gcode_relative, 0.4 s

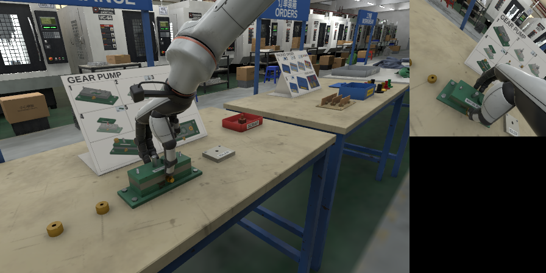R 666 274 65, 1 0 -100, 98 19 1, 59, tips 21 27 177, 33 107 178, 9 108 178, -14 61 79, -31 59 72. Camera 150 441 336, 80 -47 -36, -52 -86 -4

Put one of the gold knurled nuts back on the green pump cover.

G91 G1 X0.0 Y-0.1 Z0.0 A0.0 B0.0 C0.0 S66.5
M100 (thumb) -0.1 -0.9 0.0
M100 (ring) 0.1 -3.3 9.0
M100 (little) 0.4 -1.6 7.3
